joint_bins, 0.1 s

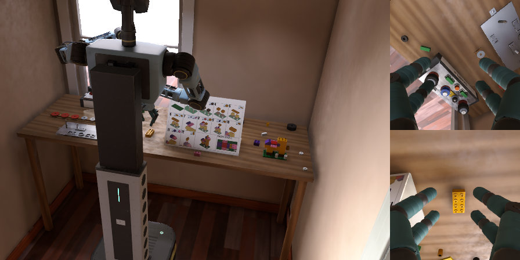R joints 34 16 -79 106 37 -96 -4, 293 10 918, -1 -1 -100, 9 100 -1, 47, tips 18 -31 131, 19 31 131, -19 31 131, -19 -31 131. L joints 63 49 -58 111 76 -105 16, 449 201 1127, 1 0 -100, -78 63 -1, 62, tips 18 39 131, 19 -39 131, -19 -38 131, -19 38 131. Torso joints 863. Base. Camera -1383 -568 1904, 85 15 -50, 21 -98 5

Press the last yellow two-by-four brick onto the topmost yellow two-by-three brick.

129 125 128 114 128 137 121 106 128 128 128 128 128 128 128 128 128 128 128 128 128 128 128 128 128 128 128 140 128 128 128 128 128 128 128 128 128 128 128 128 128 128 128 128
